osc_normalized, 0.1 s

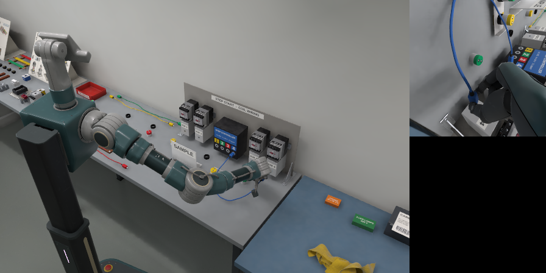R 485 -602 89, 64 -38 -66, 19 92 -34, 3, tips 15 34 124, 16 58 126, 7 46 62, -10 43 55, -22 42 50. Base. Camera -727 -904 1255, 72 35 -61, 42 -91 -2

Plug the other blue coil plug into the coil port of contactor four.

[0.011, 0.000, -0.002, 0.000, 0.000, 0.000, 1.00, 0.000, 0.000, 0.000, 0.000, 0.000, 0.000, 0.000, 0.000, 0.000, 0.000, 0.000, 0.000, 0.000, 0.000, 0.000, 0.000, 0.000, 0.000]
